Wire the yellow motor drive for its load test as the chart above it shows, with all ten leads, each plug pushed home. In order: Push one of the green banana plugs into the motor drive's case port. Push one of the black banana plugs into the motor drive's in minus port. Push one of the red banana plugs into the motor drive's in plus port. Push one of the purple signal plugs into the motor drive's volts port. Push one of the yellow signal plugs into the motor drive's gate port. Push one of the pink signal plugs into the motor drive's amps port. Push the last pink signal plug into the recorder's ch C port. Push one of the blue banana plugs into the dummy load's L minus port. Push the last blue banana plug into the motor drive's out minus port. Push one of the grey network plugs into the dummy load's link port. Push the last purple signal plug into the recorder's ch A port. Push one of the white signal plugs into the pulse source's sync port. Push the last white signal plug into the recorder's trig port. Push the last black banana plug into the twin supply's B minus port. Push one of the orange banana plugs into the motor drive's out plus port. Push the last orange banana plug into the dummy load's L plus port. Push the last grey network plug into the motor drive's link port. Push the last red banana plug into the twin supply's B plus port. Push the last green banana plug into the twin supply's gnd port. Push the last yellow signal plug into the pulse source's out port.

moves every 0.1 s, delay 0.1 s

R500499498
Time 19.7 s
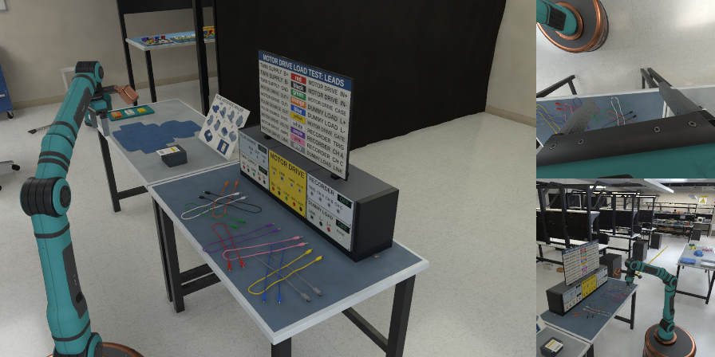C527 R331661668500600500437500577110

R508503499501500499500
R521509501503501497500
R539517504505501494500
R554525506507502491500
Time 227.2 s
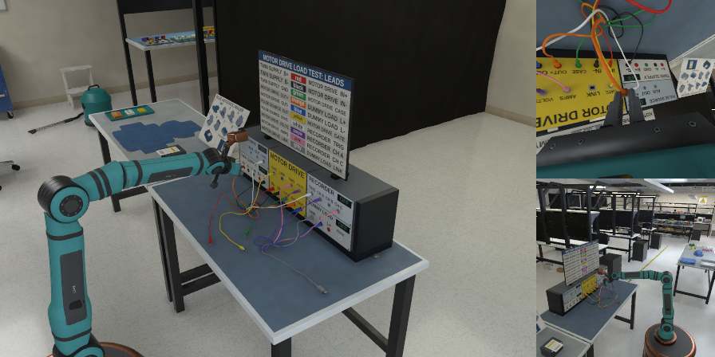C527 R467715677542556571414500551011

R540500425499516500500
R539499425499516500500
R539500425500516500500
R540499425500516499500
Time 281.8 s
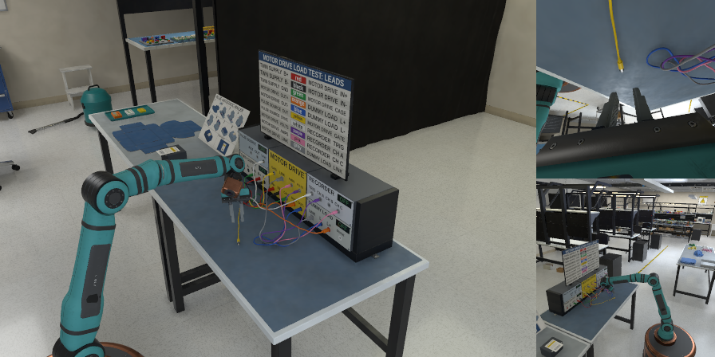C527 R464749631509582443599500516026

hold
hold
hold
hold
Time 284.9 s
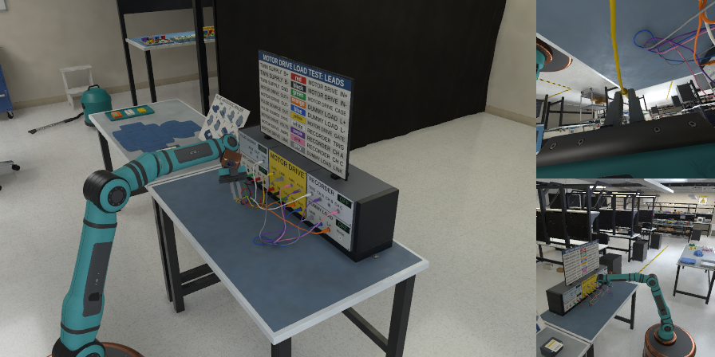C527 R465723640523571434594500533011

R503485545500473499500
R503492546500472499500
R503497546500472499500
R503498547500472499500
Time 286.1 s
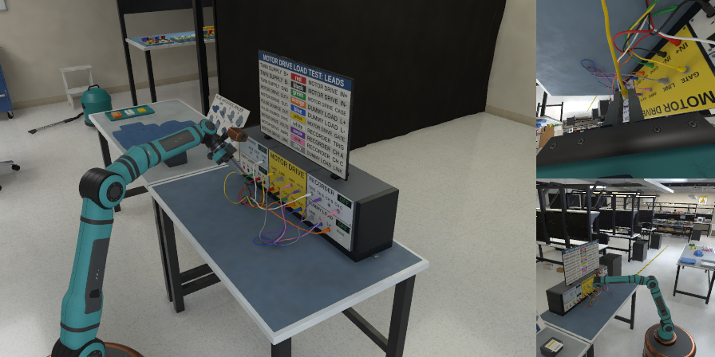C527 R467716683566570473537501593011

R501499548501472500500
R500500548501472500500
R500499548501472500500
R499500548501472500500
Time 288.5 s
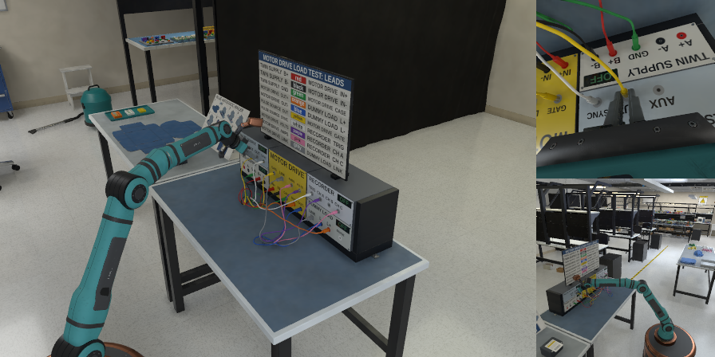C527 R478724738560571537448500585011

R509499505
hold
hold
hold
R503499502
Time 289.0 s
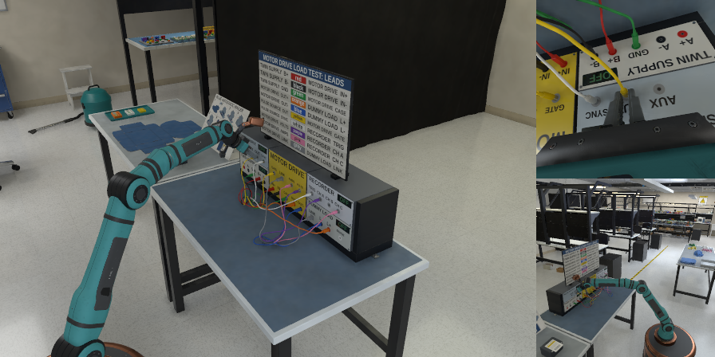C527 R480724739560572536448500585011

R501498501502499498515
R501498500
hold
hold
R497494496
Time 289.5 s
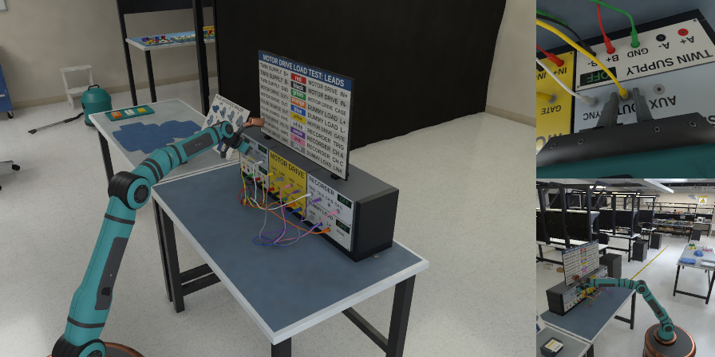C527 R480724740560571537447500585026

R490488493
R480478487500500500540
R465470478500500500540
R451467469500500500530
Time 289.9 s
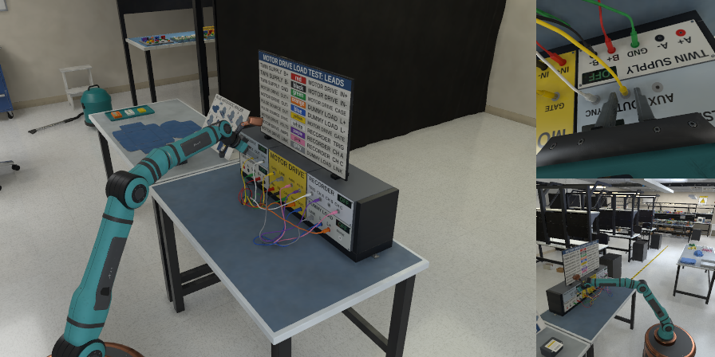C527 R478722739561570538447500585040

R441475464
R436485460
R436495460
R438501461
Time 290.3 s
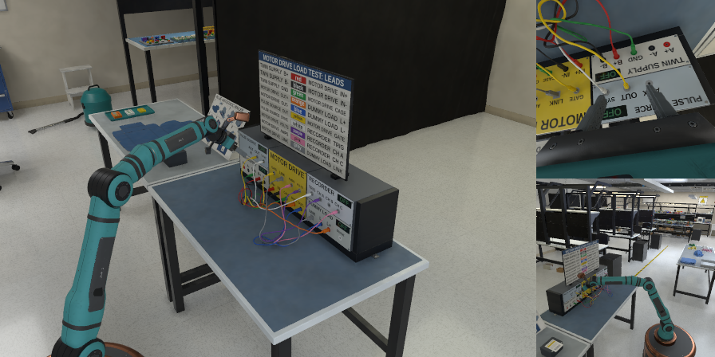C527 R462714729561570538447500585070

R448502467
R459502474
R474501483
hold
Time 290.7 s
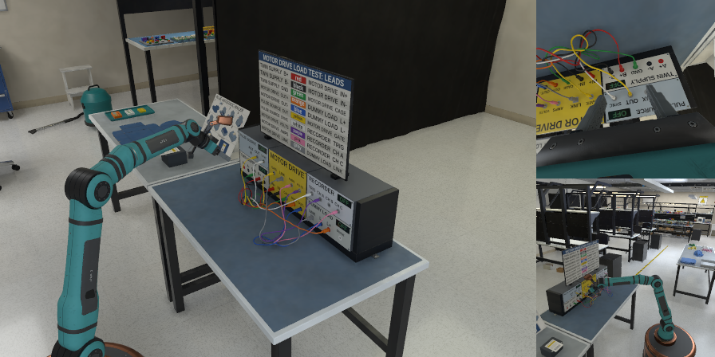C527 R446714718561569538447500585070

hold
hold
hold
hold
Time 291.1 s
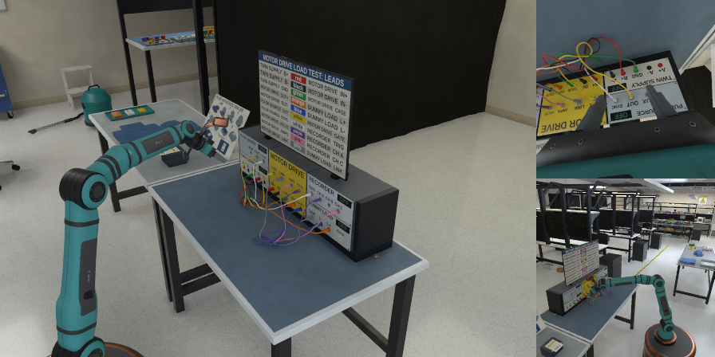C527 R442715716561570538447500585070

hold
hold
R500498498
R500497498
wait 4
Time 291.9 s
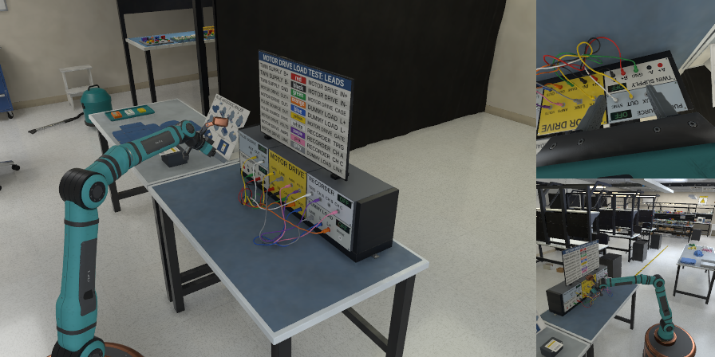C527 R442714716561570538447500585070

hold
hold
hold
hold
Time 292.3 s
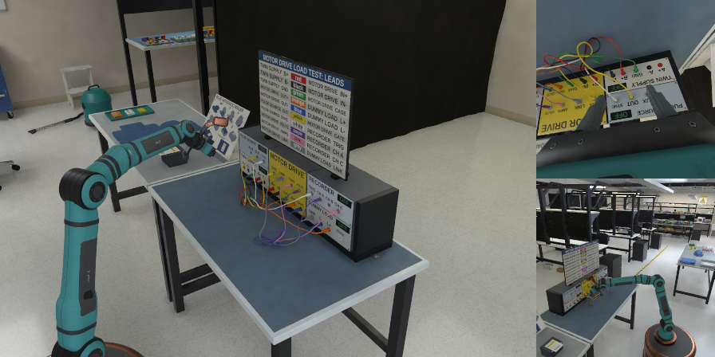C527 R442714716561570538447500585070

hold
hold
hold
hold
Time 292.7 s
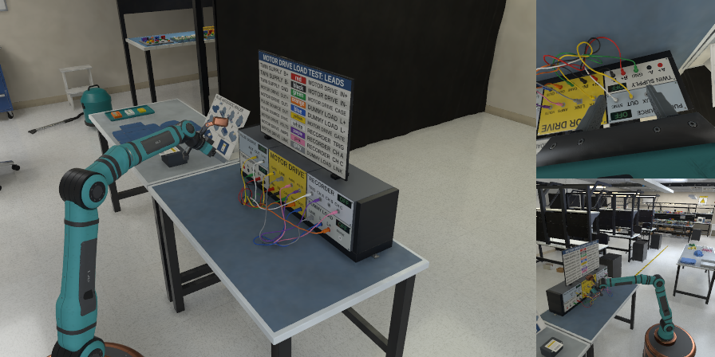C527 R442714716561570538447500585070

done
